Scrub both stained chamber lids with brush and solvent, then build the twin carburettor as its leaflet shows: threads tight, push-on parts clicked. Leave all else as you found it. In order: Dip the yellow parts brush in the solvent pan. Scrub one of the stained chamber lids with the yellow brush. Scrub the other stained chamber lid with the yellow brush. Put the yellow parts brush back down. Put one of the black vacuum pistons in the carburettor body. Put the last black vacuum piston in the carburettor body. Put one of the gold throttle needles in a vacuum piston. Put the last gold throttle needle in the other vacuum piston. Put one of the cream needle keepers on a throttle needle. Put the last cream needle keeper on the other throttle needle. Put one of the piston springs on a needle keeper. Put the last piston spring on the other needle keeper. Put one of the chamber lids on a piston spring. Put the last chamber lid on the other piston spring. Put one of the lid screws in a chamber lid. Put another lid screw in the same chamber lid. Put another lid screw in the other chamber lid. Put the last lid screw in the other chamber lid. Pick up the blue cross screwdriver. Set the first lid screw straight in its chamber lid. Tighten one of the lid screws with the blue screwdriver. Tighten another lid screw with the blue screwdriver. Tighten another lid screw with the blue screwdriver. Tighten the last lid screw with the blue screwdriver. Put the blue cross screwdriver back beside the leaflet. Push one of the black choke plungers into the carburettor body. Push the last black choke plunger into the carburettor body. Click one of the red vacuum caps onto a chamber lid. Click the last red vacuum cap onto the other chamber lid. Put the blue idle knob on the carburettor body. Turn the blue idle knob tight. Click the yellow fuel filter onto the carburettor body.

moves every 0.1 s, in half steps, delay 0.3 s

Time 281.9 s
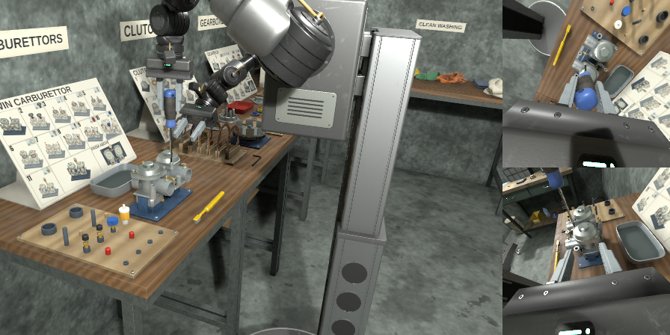C524 R458607543467542416407500537048e521551644 L454577512499600496404500528032e449471463

L499506504501620498500
L499506504500620500500
L501506504500622500500e511490505
L501506504500612500500
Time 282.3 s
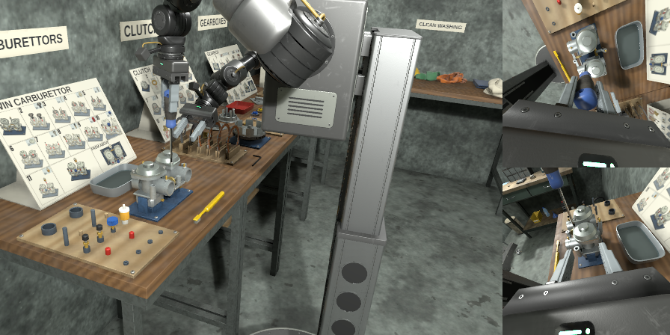C524 R458607543467542416407500537048e521551644 L453577512496600499460500592032e452467464

L501506502500572500500
hold
hold
hold
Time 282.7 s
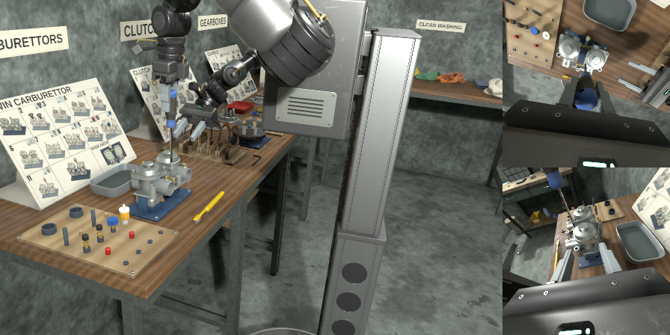C524 R458607543467542416407500537048e521551644 L453577513496600502540500592032e454465465

L501498498500486500500
L501490498500466500500
L499490498501432498500
L499494496500402500500e494506498
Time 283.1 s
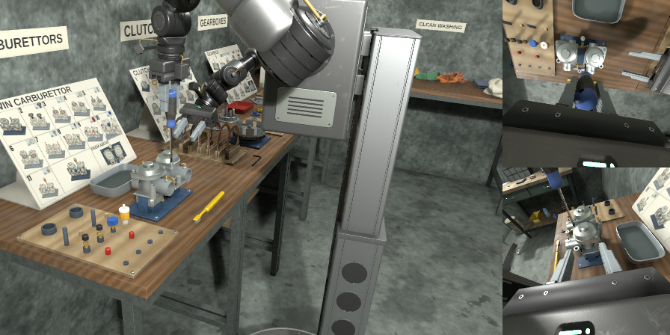C524 R458607543467542416407500537048e521551644 L453577513496600502544500590032e454465465

L501498496500388500500
L501498496500382500500e492510500
L501500496500380500500
L501500496500382500500
